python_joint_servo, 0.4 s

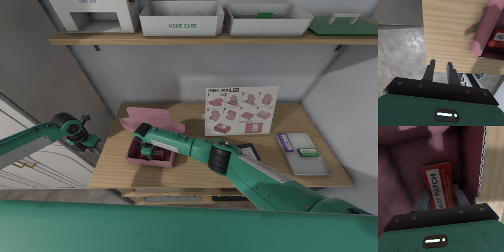R joints 48 -18 -81 51 45 -81 162, 502 225 29, 0 0 -100, -100 6 0, 57. L joints 20 75 -41 110 69 -77 25, 445 471 148, -1 0 -100, -9 -100 0, 28. Torso joints 815. Base. Head 2 52. Camera 130 7 779, 61 2 -79, 4 -100 0
right.servo_j([0.846, -0.307, -1.405, 0.887, 0.794, -1.420, 2.827])
right.gripper.move(0.057)
left.servo_j([0.347, 1.306, -0.708, 1.919, 1.211, -1.344, 0.440])
left.gripper.move(0.028)
torso.move(0.815)
base.move(0.000, 0.000, 0.000)
head.move(0.038, 0.909)

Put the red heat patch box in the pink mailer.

right.servo_j([0.866, -0.310, -1.463, 0.857, 0.853, -1.368, 2.832])
right.gripper.move(0.070)
left.servo_j([0.347, 1.307, -0.708, 1.919, 1.212, -1.345, 0.440])
head.move(0.039, 0.908)
